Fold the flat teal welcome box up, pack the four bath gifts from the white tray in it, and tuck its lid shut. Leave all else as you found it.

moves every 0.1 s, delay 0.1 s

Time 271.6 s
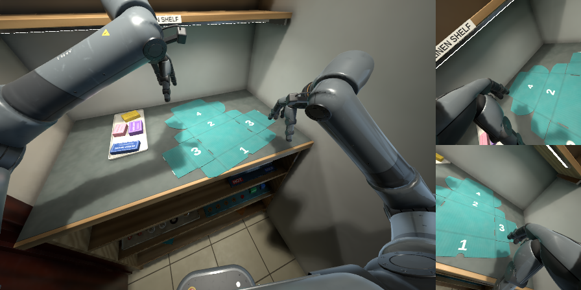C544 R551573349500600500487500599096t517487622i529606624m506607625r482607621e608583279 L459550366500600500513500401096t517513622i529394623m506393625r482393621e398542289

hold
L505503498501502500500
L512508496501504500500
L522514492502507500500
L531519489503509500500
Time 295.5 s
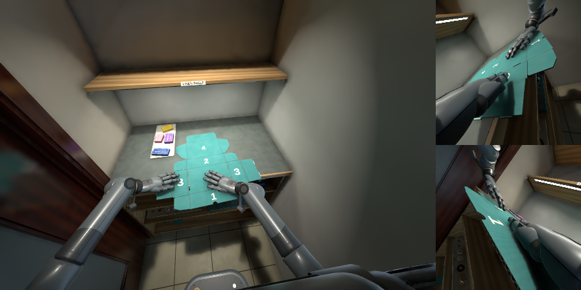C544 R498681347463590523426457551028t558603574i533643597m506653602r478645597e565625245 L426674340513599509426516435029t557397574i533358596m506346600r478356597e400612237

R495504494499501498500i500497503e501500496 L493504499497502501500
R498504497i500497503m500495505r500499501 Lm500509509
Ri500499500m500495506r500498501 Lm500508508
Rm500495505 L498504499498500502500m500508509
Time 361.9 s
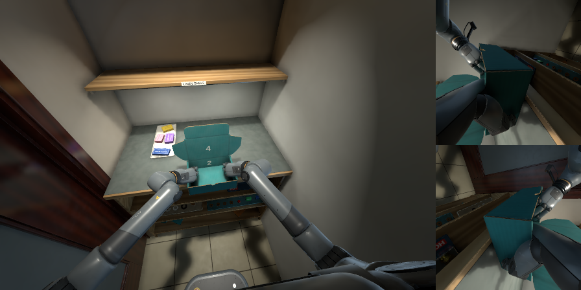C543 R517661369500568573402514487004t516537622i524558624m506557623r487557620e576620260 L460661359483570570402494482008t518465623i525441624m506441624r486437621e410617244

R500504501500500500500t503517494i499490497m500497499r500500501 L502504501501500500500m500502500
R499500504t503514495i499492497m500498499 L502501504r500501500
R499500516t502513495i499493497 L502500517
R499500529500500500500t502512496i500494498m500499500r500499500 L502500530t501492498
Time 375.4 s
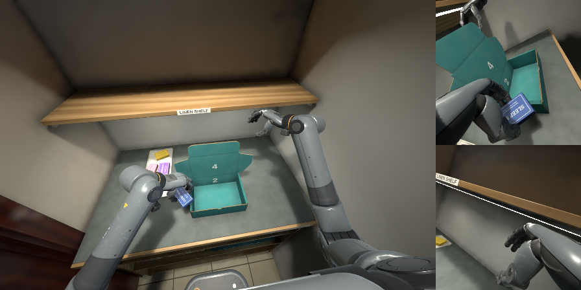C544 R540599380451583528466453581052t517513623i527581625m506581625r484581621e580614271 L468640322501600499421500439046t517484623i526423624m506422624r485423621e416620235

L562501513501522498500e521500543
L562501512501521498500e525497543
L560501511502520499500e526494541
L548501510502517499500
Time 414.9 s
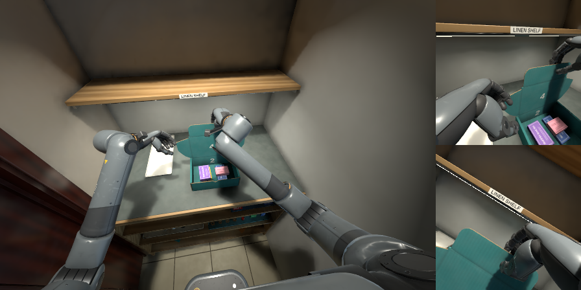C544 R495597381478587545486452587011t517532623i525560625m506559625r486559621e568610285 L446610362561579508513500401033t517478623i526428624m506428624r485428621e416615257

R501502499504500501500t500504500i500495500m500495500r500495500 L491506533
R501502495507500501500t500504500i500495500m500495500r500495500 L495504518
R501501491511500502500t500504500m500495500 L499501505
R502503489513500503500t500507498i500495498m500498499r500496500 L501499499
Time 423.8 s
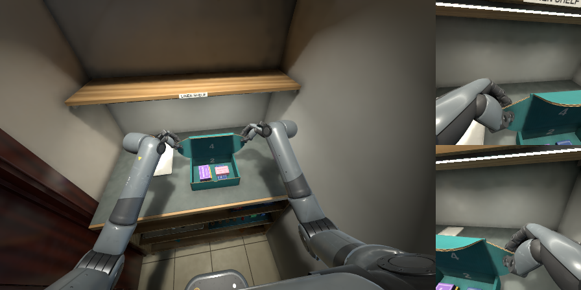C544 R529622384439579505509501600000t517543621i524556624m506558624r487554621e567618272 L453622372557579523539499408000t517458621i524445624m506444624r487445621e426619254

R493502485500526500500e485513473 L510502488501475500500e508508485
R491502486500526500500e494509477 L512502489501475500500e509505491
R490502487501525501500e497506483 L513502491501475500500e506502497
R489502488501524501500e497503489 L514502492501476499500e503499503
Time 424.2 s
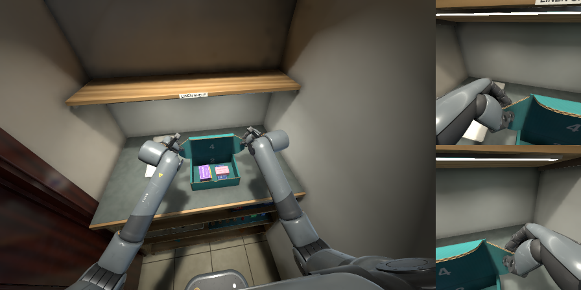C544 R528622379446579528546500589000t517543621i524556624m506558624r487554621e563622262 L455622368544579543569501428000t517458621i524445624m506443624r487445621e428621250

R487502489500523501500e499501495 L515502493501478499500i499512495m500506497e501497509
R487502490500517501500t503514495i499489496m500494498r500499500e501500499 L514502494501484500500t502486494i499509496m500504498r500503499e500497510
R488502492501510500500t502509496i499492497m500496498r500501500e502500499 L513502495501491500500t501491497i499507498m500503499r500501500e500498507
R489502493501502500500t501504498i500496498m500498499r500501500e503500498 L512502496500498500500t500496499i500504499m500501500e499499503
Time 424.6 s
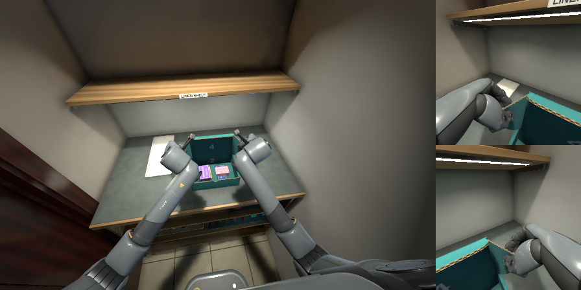C544 R524622374456578544570499571000t518543621i524558624m506557624r487553620e563623261 L460623365530578555587502450000t518458621i524443624m506444623r487447620e428620253

R490502494500495500500t499501500i500499500m500501500 L511502497500504500500t499500500i500501500m500499500r500498500
R490502494500492500500t499500500i500499500 L511502497500508500500t499501499i500501499m500498500r500497500
R491502495500491500500r500501500 L511503497500510500500t499499499i500503499m500499500r500499500
R492503496501489500500t499501499i500498499m500502500r500502500 L509503498500511500500t499498499i500504499m500499500r500499500
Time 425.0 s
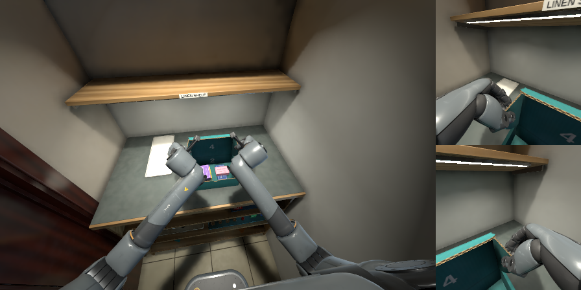C543 R521623372454578543566498575003t518540622i525562625m506557624r487554620e566623259 L464623364532578554584502446004t518461622i525439625m506443624r487445621e426620252

R492504496501487500500i500496498r500501500 L509504499501512500500t499499499i500503499m500498500r500498500
R492504496501485500500t498495499i500500499m500507501r499508500 L509504499501515500500t498507500i500499499m500492501r499491500
R492505497501484501500t497494500m500504501r499507500 L510505499501517500500t497506500i500502498m500495501r500494500
R491505498501484501500t496490500i500497498m500507501r499510500 L510505499501517500500t497509500i500502497m500494500r499491500
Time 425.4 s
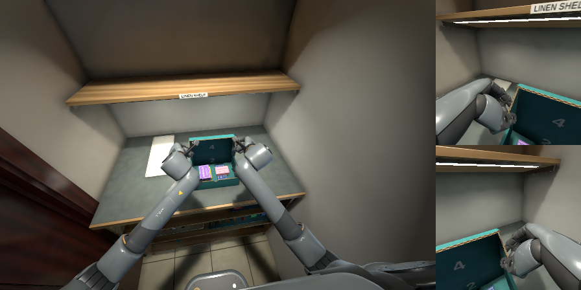C543 R519623370448577536553496585014t519535623i526570626m506561624r486558620e571622257 L466623362540577550574504433016t519466623i526430626m506439624r486440621e421620249

R493505498501485500500t496494500i499493497m500502500r500504501 L508505500501515501500t497506500i499507497m500498500r500496500e482495498
R503501501500486497500t499491500i500500498m500507500r499508501 L497501501499514503500t499509500i500500498m500493500r499492500e477490502
R515496504498485493500t501497501i500500499m500502500r500503500 L484496501496515506500t500503501i500499500m500496501r500496500
R523493507497483491500t501494501i501508500m500507500r499508500 L475492501495516508500t501506501i501492500m500492500r499492500
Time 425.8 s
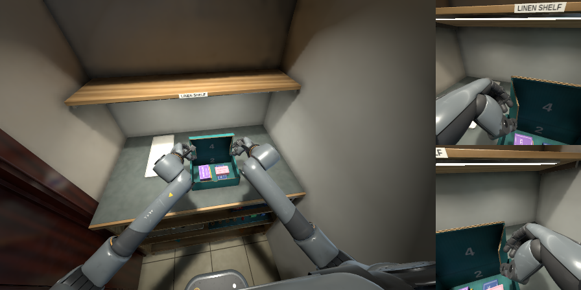C544 R519624369443579525534494594025t516526623i525567623m506567624r486567621e581618259 L466624361547579540558506419026t516476623i525433623m506433624r486433621e412616248

R526492509497482489500t501498501i500505500m500502500r500503500e537473523 L472491502494518509500t501501500i501494500m500497500r500497500
R523493513497482488500t500493500i501511500m500508500r499507500e532472526 L475493506494518510500t501507500i501490500m500492500r499493500
R518496516498483488500t500499500i500502501m500501500r500501500e522473528 L479496511494518511500t500501500i500498501m500499500r500499500
R513498517498484489500t500494500i500505501m500506500r499506500 L482498513494516511500t500506500i500495501m500494500r499494500
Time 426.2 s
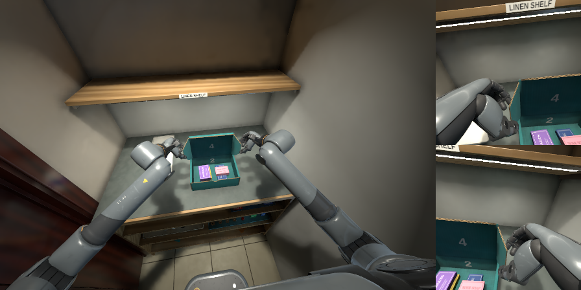C544 R529621373453588508507495600037t516521624i526575624m506573625r485573621e593606270 L456621362543588521534506406038t517480623i526425623m506426625r485426621e399605255

R510499517498485490500t500499500i500499501m500501500r500501500 L485498514495515510500t500502500i500501501m500499500r500498500
R508500514499487492500t500493500i500505500m500507500r499507500 L489500511496512508500t500507500i500495501m500493500r499493500
R506500510499491494500t500494500m500506500 L492500508497509506500
R503500505499495496500 L495500504499505503500
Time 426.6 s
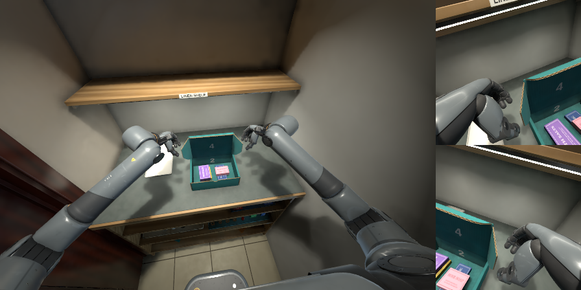C544 R534621379465594497486498599045t516517624i526578625m506577625r485578621e596599279 L450622367534594507513502401046t517485623i526422625m506422625r485421621e395597262

L498499501500502501500
Rr500501500
hold
L500500500
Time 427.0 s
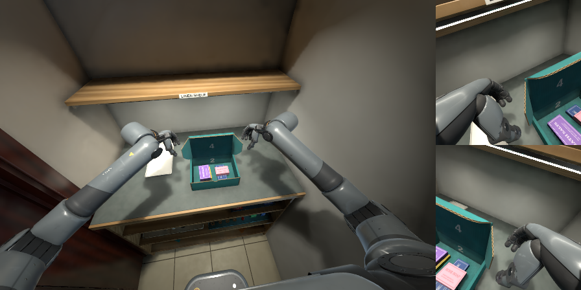C544 R534621380467594496483499598052t516513624i527581624m506581625r484581621e596598280 L449621368532595505510502401052t517487623i527419625m506419625r484419621e395596262

hold
hold
R500499500e491509499
Re482517497
Re479519497
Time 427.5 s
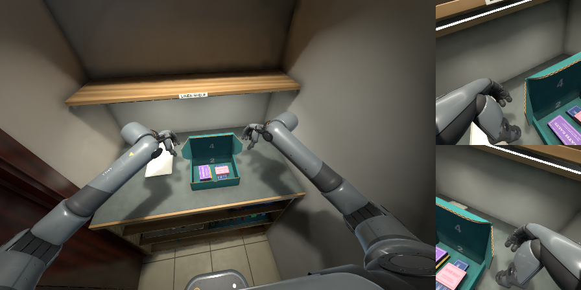C544 R534621380467594496483499599052t516512624i527581624m506581625r484581621e592602280 L448621368532595505510502401052t517487623i527419625m506419625r484419621e395596262

Re483514498
hold
hold
R495499505501498500500t500499500i500501500m500501500r500501500 L504499507500502499500
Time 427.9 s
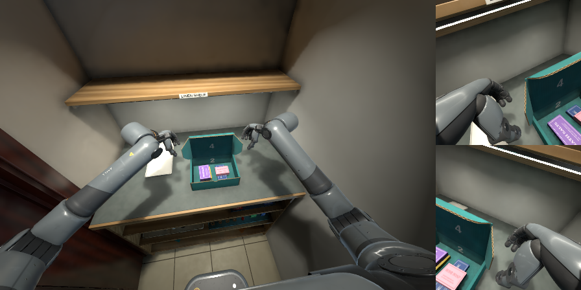C544 R534621380467594496483499599052t516512624i527581624m506581625r484581621e588605279 L449621368532595505510502401052t517487623i527419625m506419625r484419621e395596262

R489498511501496501500t500497500i500503500m500502500r500503500 L508498514501504499500t500502500i500498500m500498500r500498500
R481496518501493502500 L512497523501507498500t500503500i500497500
R476496521501491503500t501500500i500500501m500499500r500501500 L516496527502509497500t500501500i500499500m500499500r500499500
R475495512503488504500i500499500m500499500r500499500 L520495518505512497500m500501500
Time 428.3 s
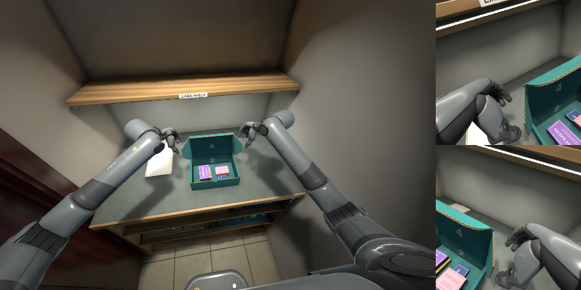C544 R528620386466594494475497597056t516510624i527583624m506583625r484584621e583603287 L453620375535594503502503400056t517489623i527417625m506417625r484417621e399594270

R478495499506486505500t500503500i500497500m500497500r500497500 L523495505507514498500t500496500i500502500m500503500r500503500
R483494493507488504500t500504500m500499500r500496500 L519494497507512498500t500496500i500501500m500501500
R488495493505490503500t501512499i500494500m500497499r501494500 L514495496506510498500t501488499i500505499m500503499r501505500
R491497495504492503500t502521497i499490499m500494499 L510497497505508498500t502480497i499510498m500505499r500504500
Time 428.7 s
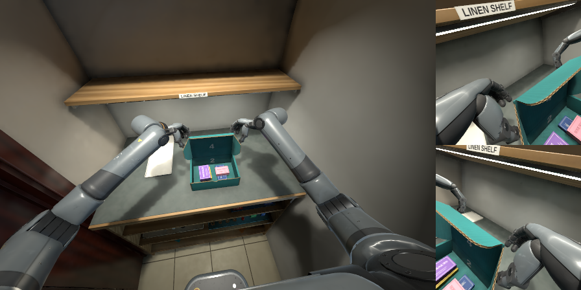C544 R519618386462592494458488590051t516513624i527581625m506581625r484580621e582603288 L461618378538592505485512402051t516487623i527419625m506419625r484420621e400594272

R493498497504493503500t503522496i499488499m500493499r500495500 L508499499504508499500t502478496i499512498m500507499r500505500
R495499497504493502500t503523495i499486498m500490499r500496500 L506499498504507499500t503477495i499513498m500509499r500505500
R496498496503493502500t503520494i499487497m500491498r501494500 L505497498504506499500i499510499m500509499r500505500
R496498496502495502500t502514496i499491498m500494499 L505497497503505499500t503484495i499510498m500507499r500505500
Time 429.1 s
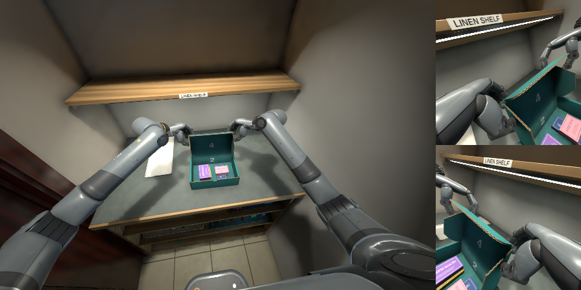C544 R517618384459591495449482584021t517533621i526569624m506572623r485575621e582603287 L464618377540591507474518405022t516467621i526431623m506427623r485425621e399594270

R496499497501496501500t502509498i499492499m500494500r501492500 L505498498502504499500t502492498i500505499m500503500
R497500498t501503500i500496500m500498501r501493500 Lt501494499i500505499m500503500r501507500
R497500499500499501500t501500501i500499500 L503500500500501499500t501498501i500502501m500501501
Rt501498501i500501501m500502501 Lt501501501i500500501m500500501e498497501
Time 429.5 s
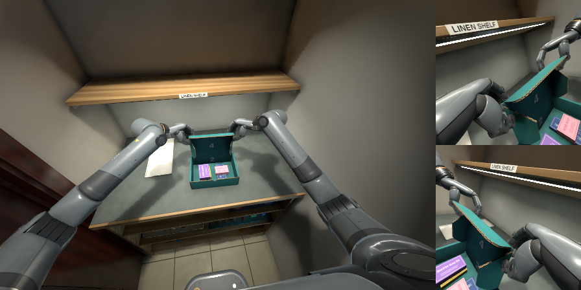C544 R517617384459591495446480581015t517533621i525565623m506566623r486566621e582603287 L465618377541591507470521407016t516466621i525434623m506433623r485432621e399594271

Rt501497501i500503501 Lt501502501i500498501
Rt501497501i500503501m500502501 L502499499t501503501i500497501m500498501
Rt501497501 Lt501503501
Rt502495501r500504500 Lt502505501i500499500r500497500
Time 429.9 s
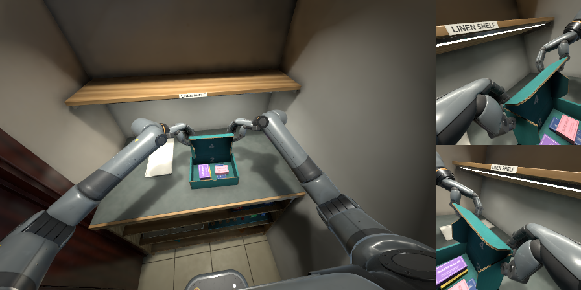C544 R516617384458591495445479581023t515529623i525568624m506568624r486565621e582603287 L465617377542591507469521407022t515471623i525432624m506432624r486434621e399593271

R499503497500501500500t502493501i500502500m500503500r499506500 L502503498t502507501i500498500m500498500r500495500
R499507493500502500500t503495501i500500501m500501500r500504500 L503507496500501500500t503505501i500501500m500501500r500497500
R499512488500502500500t503496500i500501500m500502500r500503500 L503512491500502500500t503505500i500499500m500499500r500497500
R500514483501501501500t503498500r500501500 L503515484501501499500t503502500r500499500
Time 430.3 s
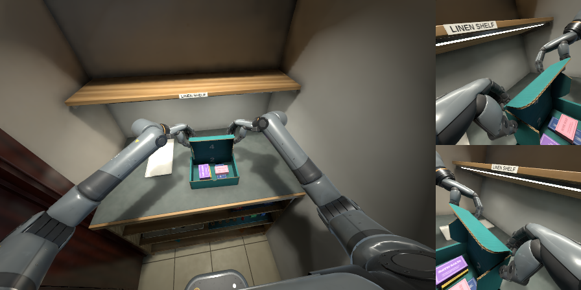C544 R516618382458591496446479582031t516522624i526569625m506570624r485570621e583605284 L466619375542591507468521408031t516478624i526431625m506431624r485431621e398594270

R501517479501501501500i500501499 L503518480501500500500i500498500
R501518478502501500500i500502500m500501500r500501500 L503518480502500501500t502501500m500498500r500499500
R501519479502501500500t502499500i500503500m500502500r500502500 L503518481503500501500t502501500i500497500m500497500r500498500
R501520481503501500500r500502500 L503519482503499500500t501501500i500498500m500498500
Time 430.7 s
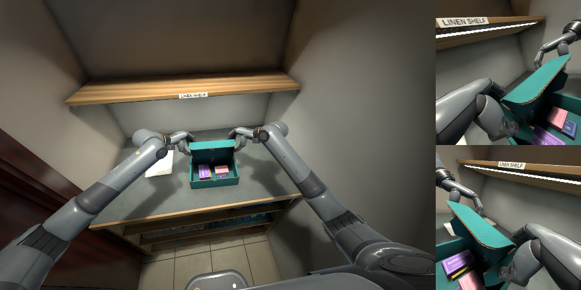C544 R516625374457590499448476582034t517520624i526571625m506571624r485571621e585610274 L467626368541591509467524409035t517480624i526429625m506429624r485429621e397599262

R501520483503500500500t501496500i500505500m500504500r500504500 L502519484503499500500t501503500i500495500m500496500r500496500
R501519485503500500500t501498500i500502500m500502500r500502500 L502519486503500500500t501501500i500498500m500499500r500498500
R502518488502500501500t501494500i501506500m500506500r499506500 L501518488503500500500t501506500i501493500m500495500r499494500
R504517491502500501500t501497500i500503500m500502500r500502500 L499516491502500499500t501503500i500497500m500499500r500498500
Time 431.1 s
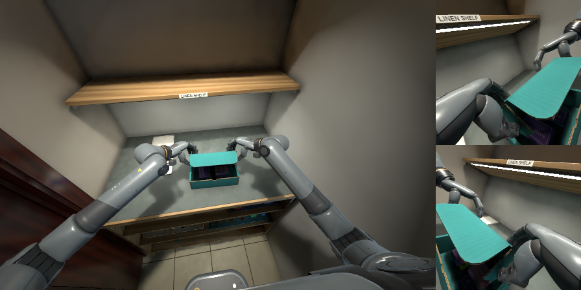C544 R517633367457590504448472581042t517517623i526576625m506574624r485574621e587613265 L468633361541590513468528410041t517483624i526424625m506426625r485426621e397604254

R504514494502500501500t501494500i501506500m500505500r500505500 L498513494502500499500t501506500i501494500m500495500r500495500
R502510496m500503500 L498510496t500504500
R501507498 L498507497i500499500m500497500
R501504499500500500500t501499500i500498500 Li500502500
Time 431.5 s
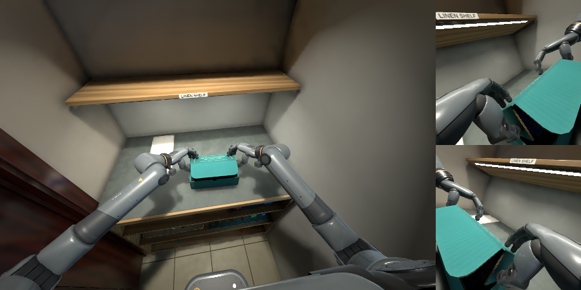C544 R519638365456590506448469580053t517511623i527582625m506580624r485579621e587614262 L467638359542589516468531410053t517488624i527418625m506420625r485421621e397605250

Rt500507500m500498500r500496500 L500502500500500500500t500497500i500501500r500502500
Rt500510500i500496500 Lt500491500i500503500m500503500r500504500
R500500500
R501500501499501500500
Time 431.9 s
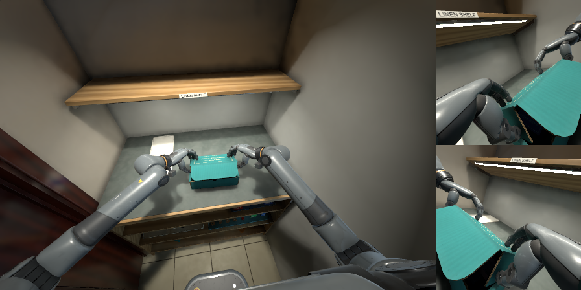C544 R519639365456589506448469580049t516515624i527581625m506581625r485576621e587614262 L467639359542589516468531410050t516486624i527419625m506419625r485423621e397605250

R504499501499503500500t501505500i500496500m500496500r500499500 Lt501494499i500503499m500504499r500502500
R508498502498505499500t501503500i500497500m500497500 Lt501494499i500504499r500502500
R512497502497507498500t501500500r500501500 L500500500i500504500
R512493500497508498500t500491500i500505500m500505500r499508500 Lm500504500r500502500
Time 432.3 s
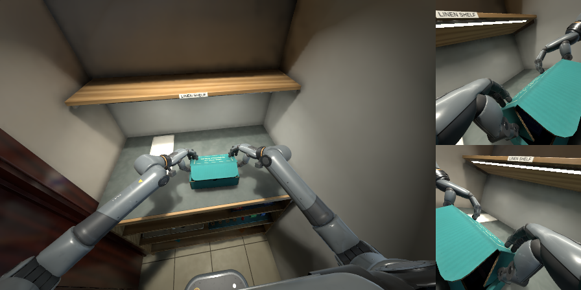C544 R521638365457590506452471583042t517520624i526578625m506578625r485575621e588614261 L467639359542589516468531410044t516481623i526421624m506420624r485426621e397605250

R510487497498508497500t500493500i500504500m500504500r499507500 Lt501497500
R506476492499508496500t499493500m500504500 Lt501499500i500501500m500503500
R503465486499510495500t500496500i500501500m500502500r500503500 Lt501500500
R500460482499511494500t500494500i500504500m500504500r500505500e496503495
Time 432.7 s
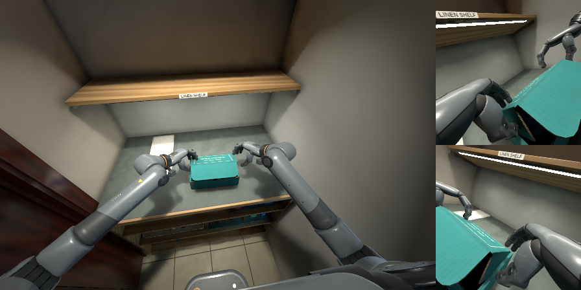C544 R525630363462592509462476589053t517512624i527582625m506582625r484582621e588615257 L467639359542589516468531410043t516481623i526422625m506421625r485427621e397605250

R497461481499510493500t500494500i500503500m500505500e494503500 Lt501501500m500502500
R485473483499509493500i500505500r500504500 Li500500499
R468491486498507494500t500496500m500503500 Li500499500
R456503488498506495500t500496500i501506500m500504500r500505500 Lt501501500
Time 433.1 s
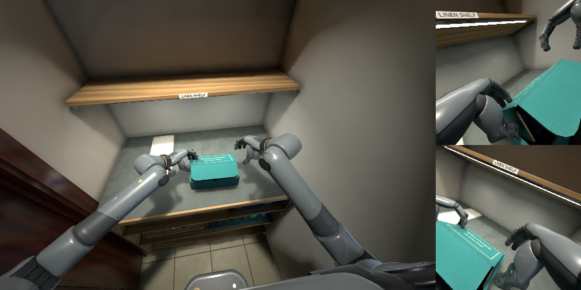C544 R521617356472595513474480594063t517507624i527586625m506587625r484587621e583617260 L467639359542589516468531410045t516482623i526421624m506421625r485427621e397605251

R451509489498505495500t500495500m500503500r500502500 Li500500501
R450511489498505494500t500495500i501506500m500505500r499506500
R450511489498505494500t500493500i501506500m500507500r499507500
R463515495498504496500
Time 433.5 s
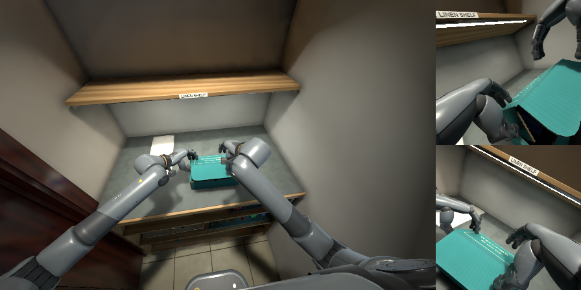C544 R501621351482598511481485597074t517501624i528592625m506592625r483591621e570620266 L467639359542589516468531410046t516483623i526421625m506421625r485427621e397605250

R482522503497501498500
R496524508497500500500
R501520507
R501512504499500500500
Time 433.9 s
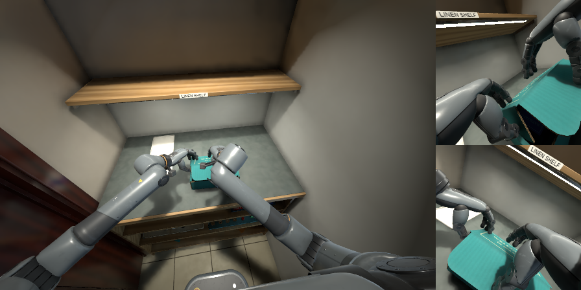C544 R493630352485598508483489598084t517496624i528596625m506596625r483596621e566620267 L467639359542589516468531410046t516483623i526421625m506422625r485427621e397605250

R501506502t500501500
hold
hold
Rt500502500
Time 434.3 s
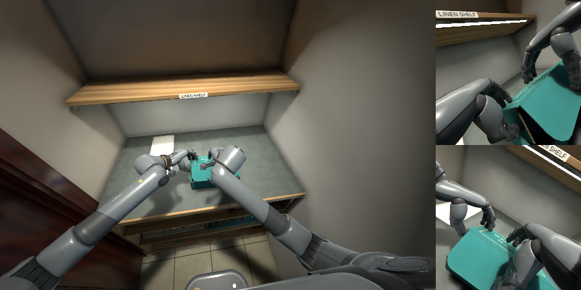C544 R494632352485599507483490598083t517496624i528596625m506596625r483596621e566620267 L467639359542589516468531410046t516484623i526421625m506422625r485427621e397605250

L499497502t501503501i500498500m500498500r500497501
R500500500 L497493504t501512502i501489501m500489501r499486502
L495488507t501520501i502483501m500479500r498479501
Rt499501500 L494487509500502501500t500521499i502483500m500479499r498480500
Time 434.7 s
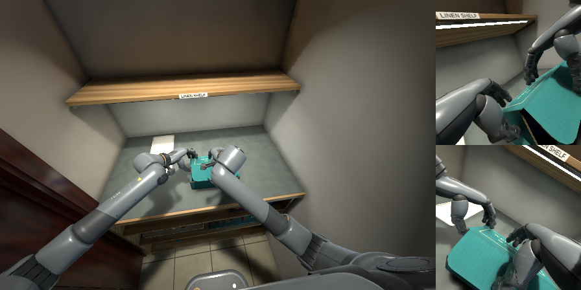C544 R493632352485599507483490598083t517497623i528596625m506596625r483596621e566620267 L466636360542589516468531410066t517494625i527411626m506412626r484415623e396604252

R500500500 L495495517497510503500i501488499m500486499r498483498
L497503525493519506500
L498505531492524507500i500497499
L499505532492525507500
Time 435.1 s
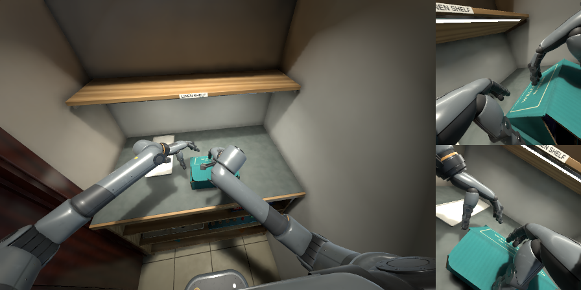C544 R494632352485599507483490598083t517497623i528596625m506596625r483596621e566620267 L464637369537593499446521419093t517508623i529399625m506398625r483399621e396591270

L502505528493523506500
L504506525494521505500
L504511518496516504500
Rt500501501 L505518511499508504500
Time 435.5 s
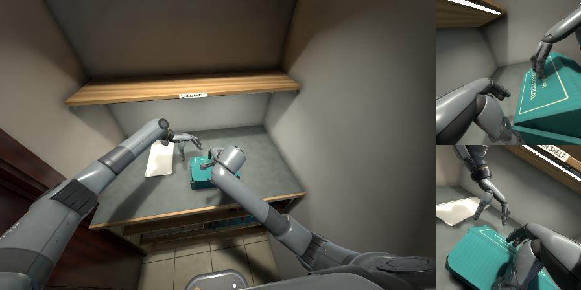C544 R493632352485599507483490598083t517497623i528596625m506596625r483596621e566620267 L465640379527594481422510438091t517508623i528403626m506398625r483399621e414582290

L505527505501502504500
Rt500502501 L505530501503498503500
Rt500503500m500499500r500495500 L504526498
R500501501501500501500t500507501i500497501m500498500 L503519495500499500500
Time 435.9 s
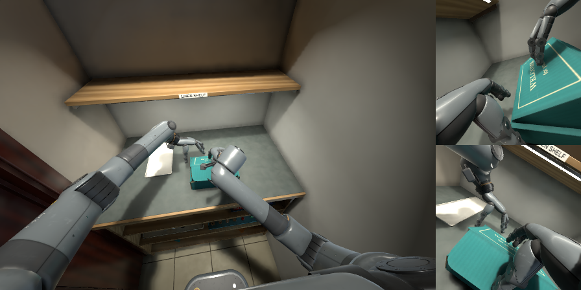C544 R494632352485599507483490598082t517498624i528596625m506596625r483596621e566620267 L467651380523596483421508439091t517508623i528403626m506398625r483399621e421585292

R500501502502500501500 L502511493499501500500
R500501502503500501500i500497500r500498500 L501506494499502500500
R500501502504499500500t500504500 L500502496
R500501503504499500500 L500501498
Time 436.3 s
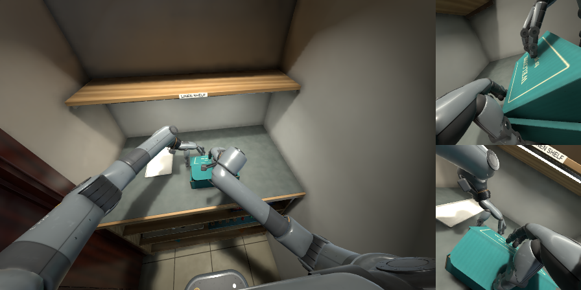C544 R493632353484598511482486597076t517501625i528592625m506595625r483591621e567620266 L468654378523595481421508440092t517508623i528402626m506398625r483399621e421586291

R500501503504500501500m500499500r500499500 Li500496498
R500501503504500501500t500504500i500499500m500498500r500498500 Li500495498
R500502503505500501500t500505500
R500503503505500501500i500498500m500498500r500498500 Li501495497
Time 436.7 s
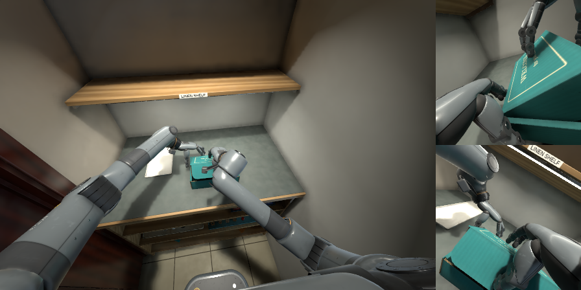C544 R493632355483597517482480596074t517502624i528592625m506593625r484590621e568621264 L468655378523595481421508440092t517508623i528401626m506398625r483399621e421586291

R500504503505500501500t500505500i500498500m500498500r500498500 Li501495497
R500505502505500501500t500505500i500498500m500498500r500498500 Li501495497
R501507501506501501500t500505500i500498500m500498500r500498500 Li501494496
R501510500508501502500t500505500i500497500m500498500r500498500 Li501492496
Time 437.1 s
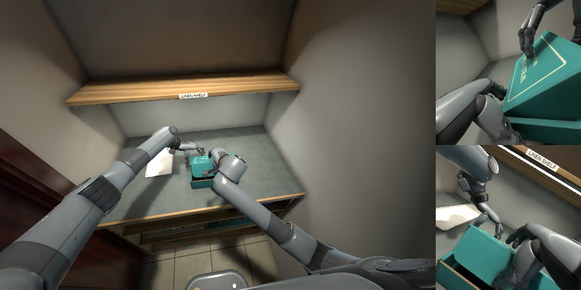C544 R493634355482595524483473595069t517505624i527590625m506591625r484588621e569621261 L468655377523595481421507440094t517508623i529398625m506398625r483399621e421586291

R501513496509500502500t500505500i500497500m500497500r500497500
R501516492510500502500t500505500i500497500m500497500r500497500
R501517491508500501500t500505500i500497500m500497500r500497500e506502480 Li500501500
R501515492t500505500i500497500m500497500r500499500 Li500504502
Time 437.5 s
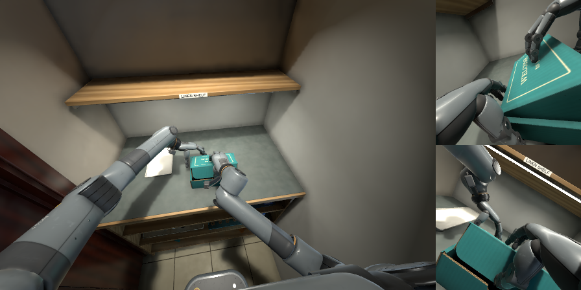C544 R494640353479591536483460590064t517508624i527587625m506589625r484587621e571623253 L468655377523595481420507440096t517508623i529392622m506398625r483399621e421586291

R501511494r500499500 Li499506503
Rm500495500r500498500 Li499507503
Rr500498500 Li499506503
R500508498498500500500
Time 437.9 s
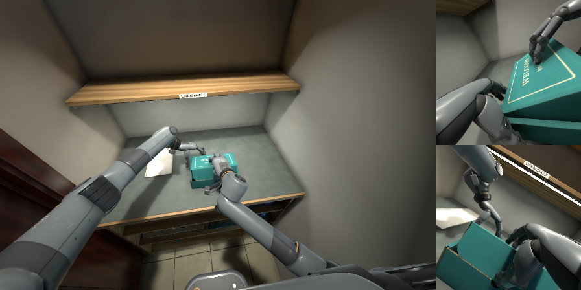C544 R494640352479590538483458589064t517510624i527589625m506591625r484590621e572623251 L468655378523595481421508440094t517508623i529397624m506398625r483399621e421586291

Li500505502
hold
R500507500
R501506503498500500500
R501506505
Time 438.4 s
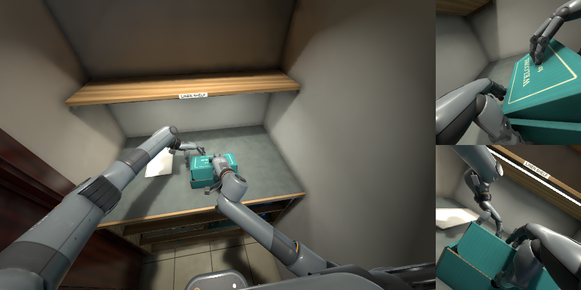C544 R494640353479590538483458589064t517510624i527589625m506591625r484590621e572623251 L468654378524595481421508440093t517508623i529398625m506398625r483399621e421586291

R501506506
R501506506498500500500
R501507504t499505500m500497500r500498500
R501508502497500499500
